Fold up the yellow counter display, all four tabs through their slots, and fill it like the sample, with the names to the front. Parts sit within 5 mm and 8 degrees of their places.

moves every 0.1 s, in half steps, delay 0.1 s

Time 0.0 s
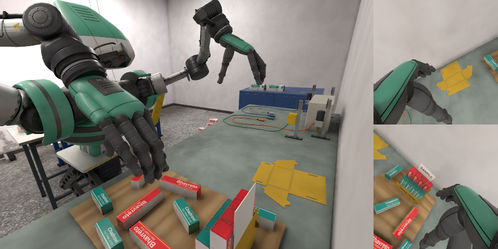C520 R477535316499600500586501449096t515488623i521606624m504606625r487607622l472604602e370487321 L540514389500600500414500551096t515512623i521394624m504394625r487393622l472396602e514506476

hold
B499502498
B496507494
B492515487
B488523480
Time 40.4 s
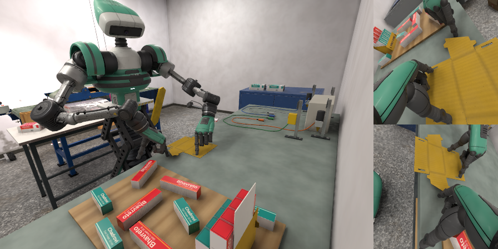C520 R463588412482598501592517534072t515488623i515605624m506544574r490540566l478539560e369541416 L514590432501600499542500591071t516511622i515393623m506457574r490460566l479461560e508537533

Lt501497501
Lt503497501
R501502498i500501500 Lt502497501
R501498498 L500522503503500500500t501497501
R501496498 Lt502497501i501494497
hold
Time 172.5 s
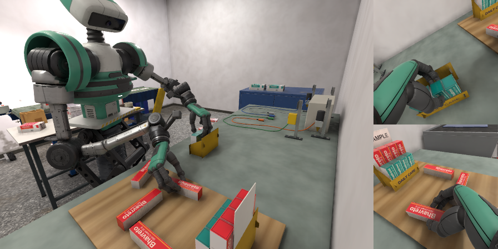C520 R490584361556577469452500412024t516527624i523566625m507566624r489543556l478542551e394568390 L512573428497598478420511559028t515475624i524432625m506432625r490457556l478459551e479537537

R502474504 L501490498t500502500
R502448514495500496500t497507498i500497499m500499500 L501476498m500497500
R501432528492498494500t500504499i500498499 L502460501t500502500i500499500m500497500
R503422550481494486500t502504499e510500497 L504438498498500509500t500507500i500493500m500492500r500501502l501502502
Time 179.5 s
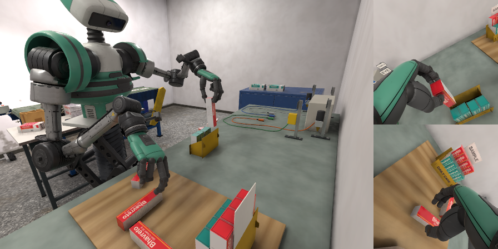C520 R472577350484597480578500437048t514515624i524578626m506579625r490540566l478539560e385566385 L523538437503596472422520559023t515472624i523434625m506434625r490457556l478458551e482524545

R494538491t501503500i500497500m500497500 L478508516483500480500
R496528495t501508500i500491500m500492500 L486512512488500486500
R497518498t500512500i500487500m500488500 L494516505
R498508499t500508500i500495500m500492500 L500518500
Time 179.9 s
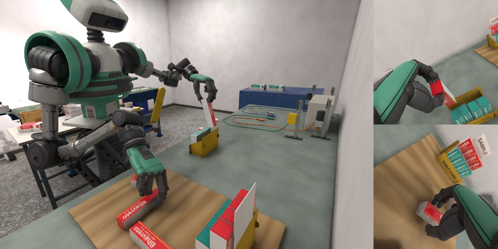C520 R471584348484597480578500437038t515520624i524573626m506573625r490540566l478539560e382566386 L520540440514591462425535556023t514472624i523434625m506434625r490457556l478458551e475525553

Rt500504499i500498499m500498499r500500499l501500499 L501518498
Rt500499500i500497500m500499500r500500501l501500500 L498512499
Rt500503500m500497500 L496506502
L495500504502500501500
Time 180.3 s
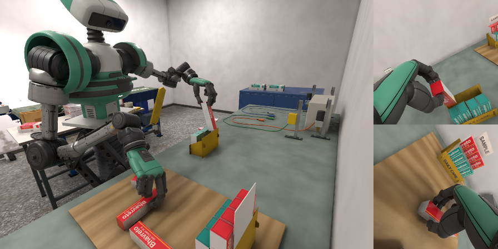C520 R471585348484597480578500437027t515525624i524567626m506568625r490540566l479539559e381566387 L520543439514591462425535556023t514472624i523434625m506434625r490457556l478458551e475526553

Rt500501500m500501500 L499500502504500505500
Rt500504499i499496499m500499499r500500498l500500499 L510502493509500512500
Rt501508498i499494498m500497498r500500497l500500497 L521508486516500519500
Rt501511497i499494498m500495498 L530508480519500524500
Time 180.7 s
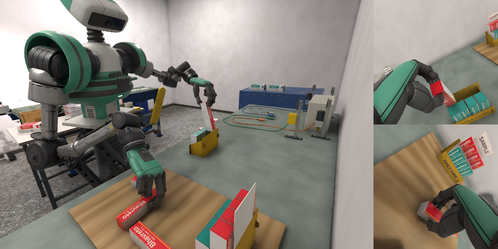C520 R471585348484597480578500437025t515526624i524565626m506567625r490540566l479539559e381566387 L521544439509594466423528558023t514472624i523434625m506434625r490457556l478458551e478526549

Rr500500497l501500497 L530506477518500526500
Rt501511497i499493498m499495499r500500497l501501497 L519502484512500517500
Rt501510498
Rr500500497l500500498
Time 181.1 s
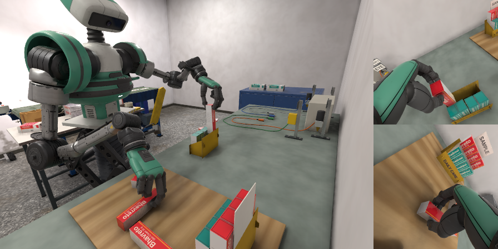C520 R471585348484597480578500437023t515527624i523565625m506566624r490540562l479540555e381566387 L525545436495597476421511560023t514472624i523434625m506434625r490457556l478458551e484525540

Rm500496499r500500497l500500498
hold
Rr500501497l500501498
L504510495500500503500
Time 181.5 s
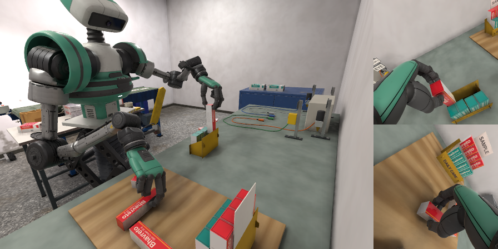C520 R471585348484597480578500437023t515527624i523565625m506565625r490540559l479540553e381566387 L525545436495597476421511560023t514472624i523434625m506434625r490457556l478458551e484525541

L508526493505500506500
L509544492508500506500
Rr500501499l500501499 L503556492506500502500t502490498
L498558496505500496500
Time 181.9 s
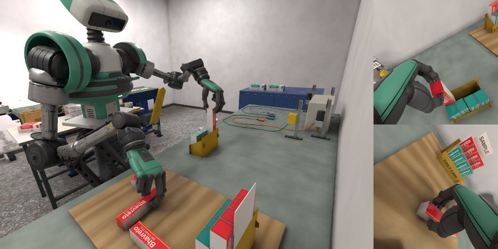C520 R471585348484597480578500437023t515527624i523565625m506565625r490541557l478541552e381566387 L526552435492598480420506560023t514472624i523434625m506434625r490457556l478458551e484528538

L497548500506500495500
Rt501511497r499502499 L500530500
L500518500502500497500
L502512501
